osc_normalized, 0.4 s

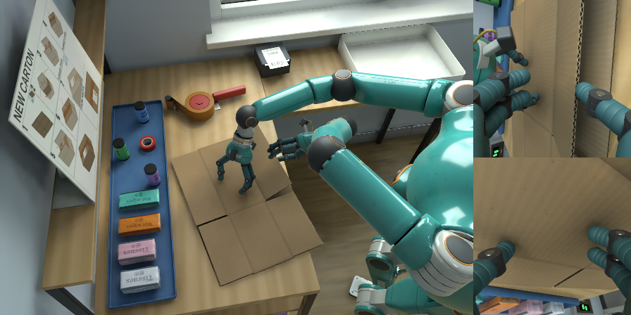R 631 37 34, 3 47 -88, -98 20 7, 70, tips 0 -45 145, 12 41 146, -12 43 146. L 526 -86 82, 76 35 -55, -41 -41 -82, 43, tips 0 32 146, 12 -29 147, -12 -29 147. Base. Camera 322 666 1144, 25 -53 -81, -92 -40 -2

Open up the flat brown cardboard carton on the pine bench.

[0.000, 0.000, 0.000, 0.000, 0.000, 0.000, -0.12, 0.000, 0.000, 0.000, 0.000, 0.007, 0.004, 0.000, 0.000, 0.000, 0.044, 0.049, -0.014, -0.081, 0.073, -0.006, 0.58, 0.000, -0.007, -0.006, 0.000, 0.000, 0.000, 0.000, 0.000, 0.000, 0.000, 0.000, 0.000]
